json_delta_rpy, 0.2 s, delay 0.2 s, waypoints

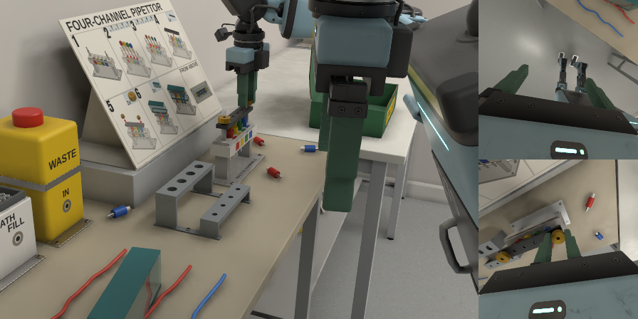R 428 -569 144, -1 -1 -100, -43 -90 1, 24. L 291 222 325, 0 0 -100, 0 -100 0, 110. Base. Camera 330 660 502, 8 -92 -38, -99 -10 4

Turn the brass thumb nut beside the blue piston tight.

{"right": {"position": {"x": -0.6, "y": 0.1, "z": -0.5}, "rotation": {"roll": -0.3, "pitch": -0.6, "yaw": -29.1}, "grip": 0.00}, "left": {"position": {"x": 0.1, "y": 0.0, "z": -0.1}}, "base": {"forward": 0.0, "left": 0.5, "turn_left": 0.0}}
